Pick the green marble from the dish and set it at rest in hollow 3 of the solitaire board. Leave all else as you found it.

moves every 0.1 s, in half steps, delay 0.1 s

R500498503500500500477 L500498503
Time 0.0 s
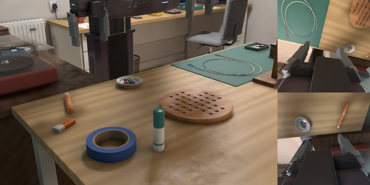C522 R464554482500600500426500433094e464439522 L553542519500600501426501433094e544439571

R510502505499500499500
R525506509494498497465
R545516516489494497500
R563526524484492501477
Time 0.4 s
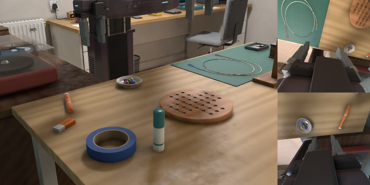C522 R471557484502600495427498431033e466439522 L553542519500600501426501433094e544439571

R577536527479492501500
R587544529475490493500e542526513 Le500498500
R584552529474490486500e538540514 Le500496500
R574558527477490484500e539546492
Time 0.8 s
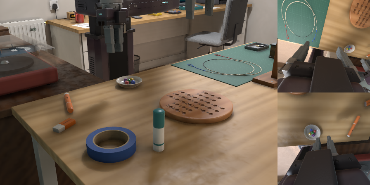C522 R485566489506598480431489428024e475444525 L553542519500600501426501433094e544439571

R559556522481490479500
R543550517490488468500
R526542514497486467500
R512532510501488472500
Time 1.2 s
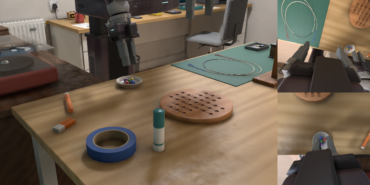C522 R495578492527592473437496423024e477455516 L553542519500600501426501433094e544439571

R504518507499492482500
hold
R501498504500500497500
R500498503
